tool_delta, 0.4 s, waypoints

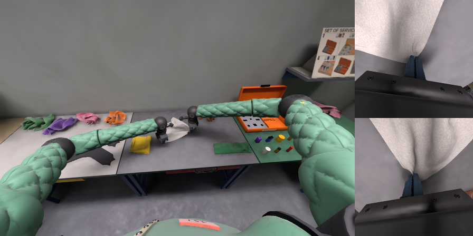R 110 747 607, -1 100 0, -8 0 100, 2. L -108 767 521, 0 100 0, 43 0 -90, 2. Base. Head -5 44. Camera 1581, 0 70 71, 100 0 0

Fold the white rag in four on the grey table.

R501500496500500496498 L500496493500500503498 B500500500
